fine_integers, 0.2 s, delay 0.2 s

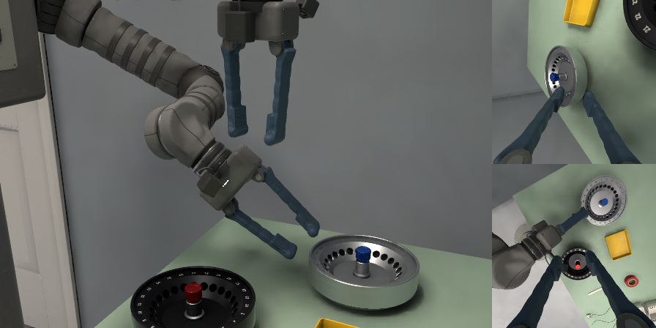R 606 15 249, -2 1 -100, 97 -26 -2, 45. L 650 83 65, 77 12 -63, -63 -8 -78, 38. Camera 851 -579 407, -38 87 -31, 92 40 0
60646,1530,24876,-24793,-19036,116,4496,65009,8320,6505,-17864,15486,-7260,3791

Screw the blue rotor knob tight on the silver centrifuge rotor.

59459,-6562,27086,-24765,-19022,228,4496,60100,10037,9468,-17870,15477,-7258,3790
